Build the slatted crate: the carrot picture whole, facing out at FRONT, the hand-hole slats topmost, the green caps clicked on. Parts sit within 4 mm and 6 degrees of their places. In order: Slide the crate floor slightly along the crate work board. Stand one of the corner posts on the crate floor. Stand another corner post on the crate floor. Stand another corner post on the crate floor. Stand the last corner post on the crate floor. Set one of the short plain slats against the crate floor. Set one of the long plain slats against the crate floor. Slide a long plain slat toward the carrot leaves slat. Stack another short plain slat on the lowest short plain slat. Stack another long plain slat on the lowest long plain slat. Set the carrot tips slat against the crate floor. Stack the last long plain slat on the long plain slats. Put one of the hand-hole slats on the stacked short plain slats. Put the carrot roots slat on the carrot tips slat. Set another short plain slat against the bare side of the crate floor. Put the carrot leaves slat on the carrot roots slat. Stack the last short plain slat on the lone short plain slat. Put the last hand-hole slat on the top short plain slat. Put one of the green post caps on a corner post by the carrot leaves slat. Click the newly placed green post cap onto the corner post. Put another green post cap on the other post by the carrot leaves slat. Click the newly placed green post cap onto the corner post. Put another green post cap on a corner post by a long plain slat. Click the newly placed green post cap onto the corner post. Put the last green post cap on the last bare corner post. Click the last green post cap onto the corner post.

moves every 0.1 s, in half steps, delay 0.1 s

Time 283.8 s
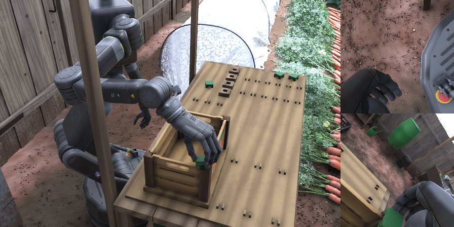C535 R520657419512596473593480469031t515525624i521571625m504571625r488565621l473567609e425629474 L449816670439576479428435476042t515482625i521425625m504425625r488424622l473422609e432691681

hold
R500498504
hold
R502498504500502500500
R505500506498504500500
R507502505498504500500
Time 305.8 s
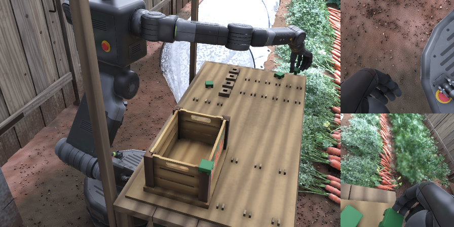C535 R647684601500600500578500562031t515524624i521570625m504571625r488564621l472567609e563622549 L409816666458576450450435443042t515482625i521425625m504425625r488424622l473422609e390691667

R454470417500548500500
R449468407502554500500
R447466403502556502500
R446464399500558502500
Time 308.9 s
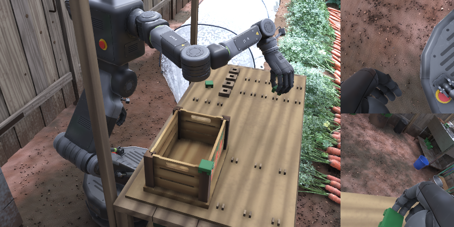C535 R598660518500600500561500421031t515524624i521570625m504571625r488564621l472567609e516622499 L413815678454576455445435448042t515482625i521425625m504425625r488424622l473422609e394691681

B526532449
B519523462
B510512479
hold
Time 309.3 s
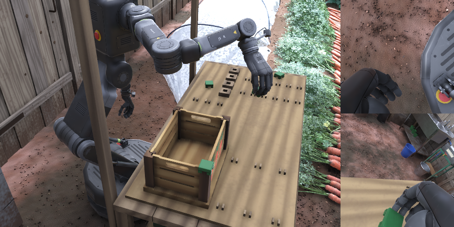C535 R580659514500600499548499412031t515524624i521570625m504571625r488564621l472567609e495622505 L422816699447576462437435457042t515482625i521425625m504425625r488424622l473422609e403691704

hold
hold
hold
hold
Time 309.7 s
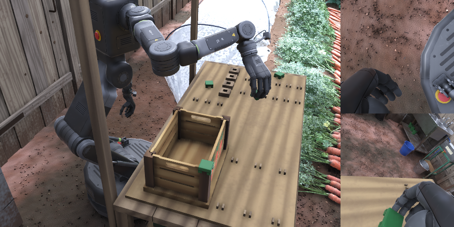C535 R579660511500600500547500412031t515524624i521570625m504571625r488564621l472567609e494622505 L423816699447576463437435458042t515482625i521425625m504425625r488424622l473422609e404691705

hold
hold
hold
hold
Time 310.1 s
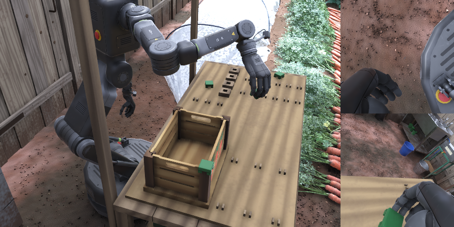C535 R579660512500600500547500412031t515524624i521570625m504571625r488564621l472567609e494622505 L423816699447576463437435458042t515482625i521425625m504425625r488424622l473422609e404691705

R498498502
R491494495498506500500
R482490484494514503500
R468486467490526503500
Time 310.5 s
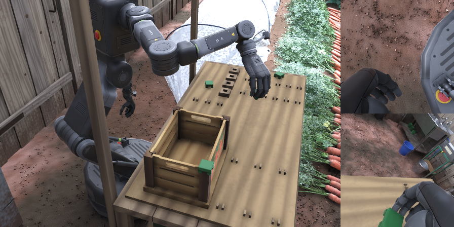C535 R578660511500600500546500411031t515524624i521570625m504571625r488564621l472567609e494622505 L423816699447576463437435458042t515482625i521425625m504425625r488424622l473422609e404691706

R456482453489536505500
R441478436485546510500e487480495
R431474425483554512500t503518496m500493498e485452496
R429472421483558514500e488428499
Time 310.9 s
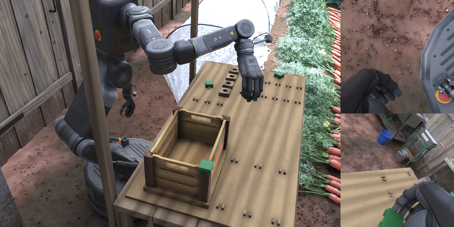C535 R568656500494599492521493403031t515524624i521570625m504571625r488564621l472567609e491619504 L423816699447576463437435458042t515482625i521425625m504425625r488424622l473422609e404691705

R431472425485556514500e496428504
R440474434487550513500e499436508
R454480447491540513500e505448509
R468496463493528509500e507464509
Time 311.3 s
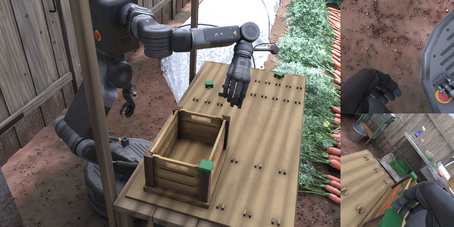C535 R553651483480597487482483403031t516524624i521570625m504570625r488564621l472567609e489605505 L423816699447576463437435458042t515482625i521425625m504425625r488424622l473422609e404691706

R479510476495518507500e507474507
R489522489498510504500t501519495m501495498e509480507
R496526498e509482507
R500518502
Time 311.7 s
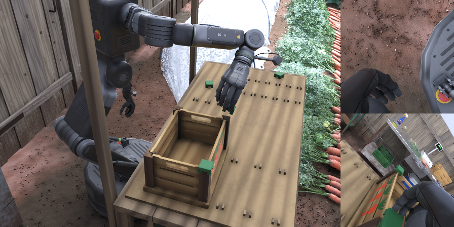C535 R548653477473595488468479408031t516524624i521570625m504570625r488564621l472567609e491598507 L423816699447576463437435458042t515482625i521425625m504425625r488424622l473422609e404691705

R500504504
hold
hold
R498502502504498498500
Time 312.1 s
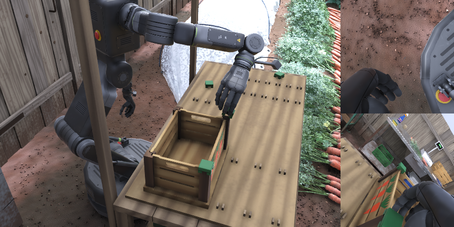C535 R547655477473595488468479408031t516524624i521570625m504570625r488564621l472567609e492597507 L423816699447576463437435458042t515482625i521425625m504425625r488424622l473422609e404691705

R498506502506498497500e494490501
R498506500504498500500e498486504
R498504500e503486506
R496502500e498486504
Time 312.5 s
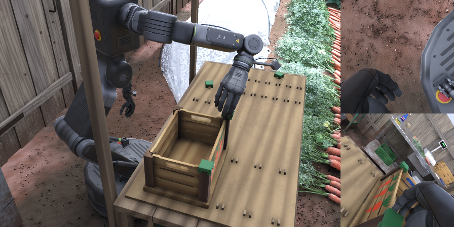C535 R547657477474596490469482407031t516524624i521570625m504570625r488564621l472567609e491596507 L423816699447576463437435458042t515482625i521425625m504425625r488424622l473422609e404691706

R492498501t500519495e496486502
R490498499502500498500e492484503
R490498499503500494500e488484501
R492498499505500489500
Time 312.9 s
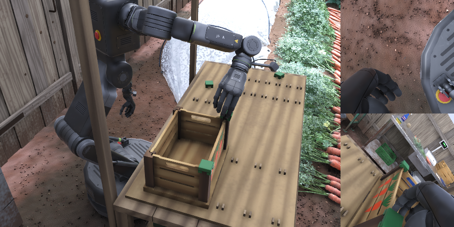C535 R546658476474596491469483407031t515524624i521570625m504570625r488564621l472567609e490592508 L423816699447576463437435458042t515482625i521425625m504425625r488424622l473422609e404691706

R492500499508500483500
R494502499512500479500
R494502501511500477500
R496504500509500477500
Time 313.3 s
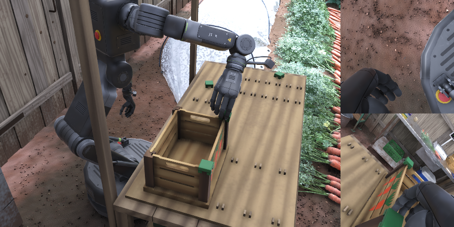C535 R545658475486599497467492406031t515524624i521570625m504571625r488564621l472567609e483591507 L423816699447576463437435458042t515482625i521425625m504425625r488424622l473422609e404691705

R498504502510500479500
R500506502
R502508504
R503506506500500500500
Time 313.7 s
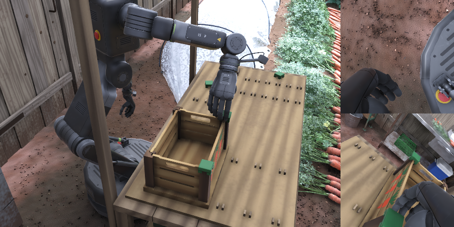C535 R544659475500600503467503406031t515524624i521570625m504571624r488564621l472567609e476592506 L423816699447576463437435458042t515482625i521425625m504425625r488424622l473422609e404691705

hold
hold
hold
R500492504
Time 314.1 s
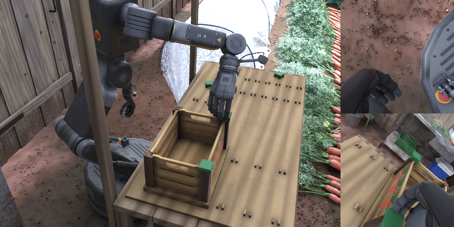C535 R544659475501600504467504406031t515525624i521570626m504571624r488564621l472567609e476592506 L423816699447576463437435458042t515482625i521425625m504425625r488424622l473422609e404691705

R502482504498500502500
R505482506493500507500
R507486509485500512500t503518496
R511494511480500516500
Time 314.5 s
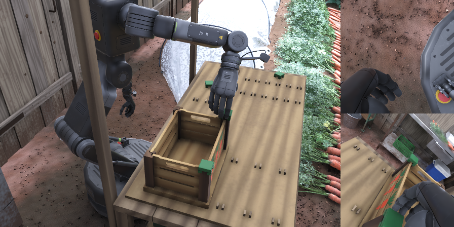C535 R545656476497600501467500406031t515525624i521570626m504571625r488564621l472567609e477591506 L423816699447576463437435458042t515482625i521425625m504425625r488424622l473422609e404691705

R515500510476502519500
R513502511478504519500
R509500509482502516500
R505498506
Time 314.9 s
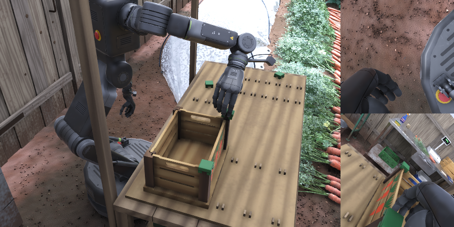C535 R547657477484598485467480408031t516524624i521570626m504571625r488564621l472567609e487590508 L423816699447576463437435458042t515482625i521425625m504425625r488424622l473422609e404691705

R502498504496500502500
hold
hold
R500492504503498508500
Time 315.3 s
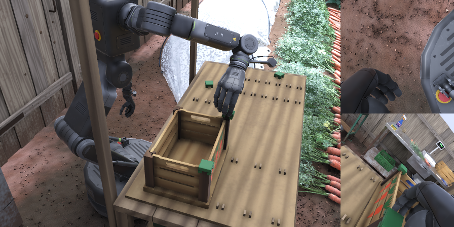C535 R547657477481597482467476409031t516524624i521570626m504571625r488564621l472567609e490590509 L423816699447576463437435458042t515482625i521425625m504425625r488424622l473422609e404691706

R500490504506496513500
R500498504505496509500
R498506502
R498506502
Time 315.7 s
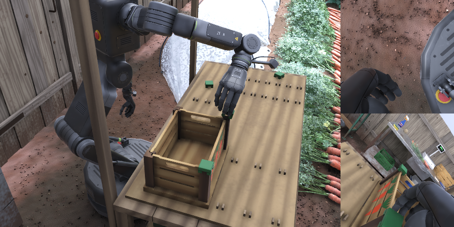C535 R547656477476596485471478407031t516524624i521570626m504571625r488564621l472567609e491590509 L423816699447576463437435458042t515482625i521425625m504425625r488424622l473422609e404691705

R498504500t501518495m500494499
R496502500
R492500499
R490498499500500498500
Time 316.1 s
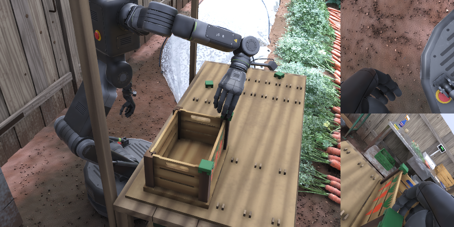C535 R546658476476596485471478407031t516524624i521570626m504571625r488564621l472567609e491590509 L423816699447576463437435458042t515482625i521425625m504425625r488424622l473422609e404691705

R490496499502500496500
R492498499505500489500
R492500499508500481500
R494500499512500479500
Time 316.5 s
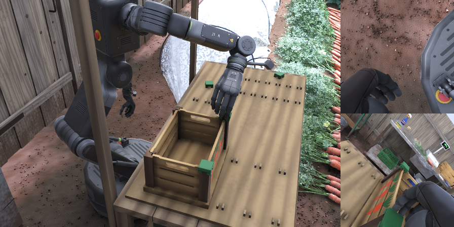C535 R545658476482597487470482407031t516524624i521570626m504571625r488564621l472567609e488590508 L423816699447576463437435458042t515482625i521425625m504425625r488424622l473422609e404691705

R494502501511500477500
R496504502509500477500
R498502502510500481500
R500502502507500489500
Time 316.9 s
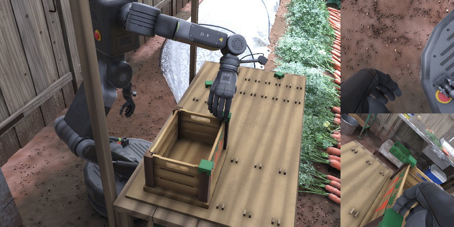C535 R544659476499600495467495406031t516524624i521570626m504571625r488564621l472567609e478590507 L423816699447576463437435458042t515482625i521425625m504425625r488424622l473422609e404691706

R502502504502500496500
R502502504
hold
hold
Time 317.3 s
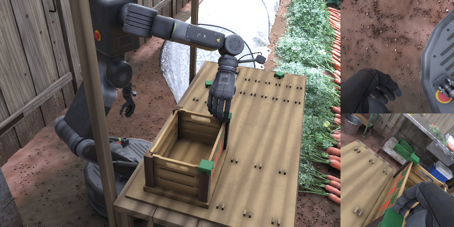C535 R544660476502600497467498406031t516524624i521570626m504571625r488564621l472567609e476590506 L423816699447576463437435458042t515482625i521425625m504425625r488424622l473422609e404691705

Rt500514497i500490498m500496499
Rt500505499i500497499m500498499
Rt500499500i500501500m500501500r500501500l500501500
Rt500499500i500501500m500501500r500502500l500502500
Rt500498500i500502500m500502500r500503500l500503500
Rt500498500i500502500m500503500r500503500l500503500
Rt500494500i500505500m500505500r500507500l500507500
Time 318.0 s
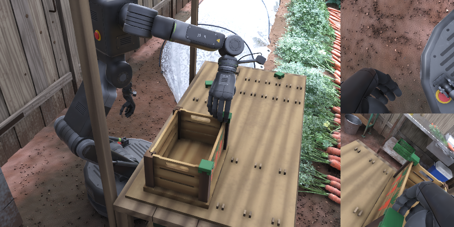C535 R544660475502600497467498406035t515522624i521572626m504572625r488566621l472568609e476591506 L423816699447576463437435458042t515482625i521425625m504425625r488424622l473422609e404691705

Rt500495500i500504500m500503500r500509500l500509500
Rt500497500r500508500
Rl500504500
R500494502
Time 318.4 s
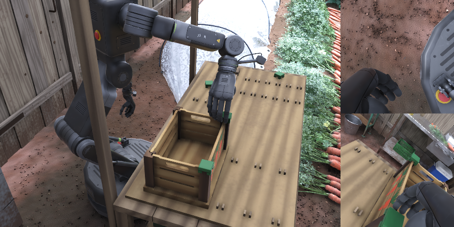C535 R544660476502600497467498406044t515517624i521576626m504576625r488575621l472577609e476591506 L423816699447576463437435458042t515482625i521425625m504425625r488424622l473422609e404691705

R500486502
R500478504
R501478510
R506482513502500502500
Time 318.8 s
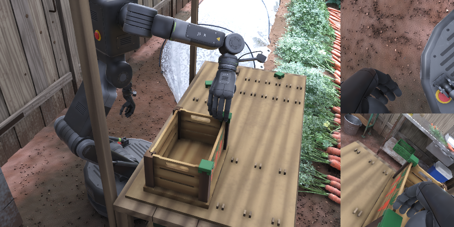C535 R544658476502600497467498406044t515517624i521577626m504576625r488577621l472578609e476590506 L423816699447576463437435458042t515482625i521425625m504425625r488424622l473422609e404691705

R511488523
R513496529502500502500
R513500529504500502500
R510504521
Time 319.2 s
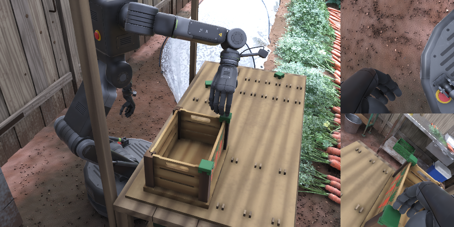C535 R546656480501600498467499406044t515517624i521577626m504576625r488577621l472578609e477589507 L423816699447576463437435458042t515482625i521425625m504425625r488424622l473422609e404691705

R506510513
R501516510502500502500
R501518508502498502500
R503524510504498502500i500499500
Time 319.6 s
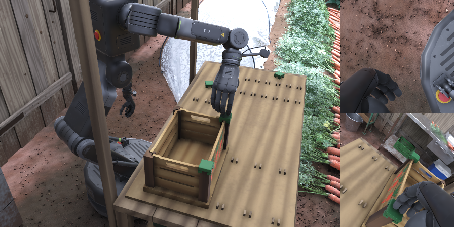C535 R548657482500600500467500406044t515517624i521577625m504576625r488577621l472578609e479590507 L423816699447576463437435458042t515482625i521425625m504425625r488424622l473422609e404691705

R503526510
R503530510
Rm499500501
R503528508i499498501
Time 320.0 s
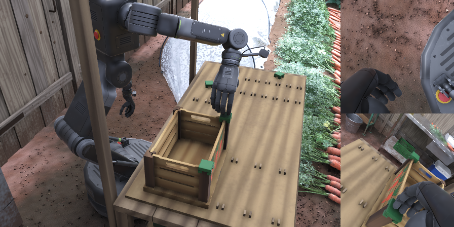C535 R548658483501600498467498406045t515517624i522577625m504576624r488577621l472578609e480590507 L423816699447576463437435458042t515482625i521425625m504425625r488424622l473422609e404691705

R502520504m499500502
R500510502508500501500
R500500498506500501500
R500492498504500500500i500498500
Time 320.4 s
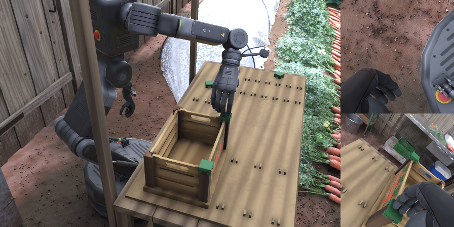C535 R548657483500600498467498405044t515517624i521576625m504575625r488577621l472578609e480590507 L423816699447576463437435458042t515482625i521425625m504425625r488424622l473422609e404691705

R500484500i500498500m500502501e492504497
R498476502i500501500m500501500
R498482504i500501500
Rm500500499
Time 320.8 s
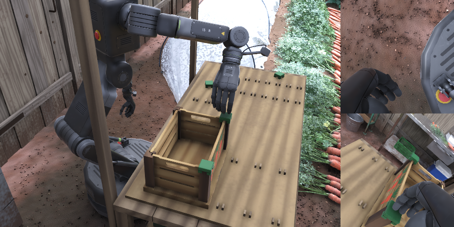C535 R548655482500600500467500405044t515517624i521575626m504577626r488577621l472578609e478590506 L423816699447576463437435458042t515482625i521425625m504425625r488424622l473422609e404691705

hold
hold
R503484506500498500500
R506472513498496500500
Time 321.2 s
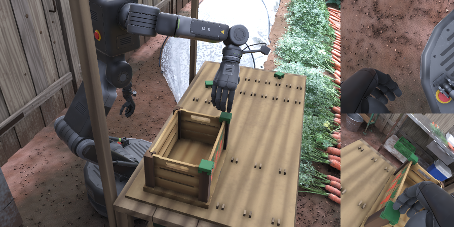C535 R548654482500600500467500405044t515517624i521576626m504577625r488577621l472578609e478590507 L423816699447576463437435458042t515482625i521425625m504425625r488424622l473422609e404691705

R515480526498488500500
R525496542500478500500
R537508558500468500500
R546516573500460500500
